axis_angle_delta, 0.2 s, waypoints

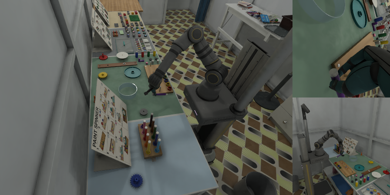R 390 -89 91, -34 12 -93, 15 -97 -18, 2, tips 13 30 104, 13 51 105, 5 37 55. Base. Camera 631 604 858, -17 -65 -74, -98 20 5

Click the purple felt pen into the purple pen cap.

position: 1.4 2.3 2.1; rotation: 0.55 -0.57 0.61 12.3; gripper: 0.0; thumb: 0.1 1.2 -0.4; index: 0.2 -1.1 -0.4; middle: 0.0 0.1 -0.2
base: 0.0 0.0 0.0
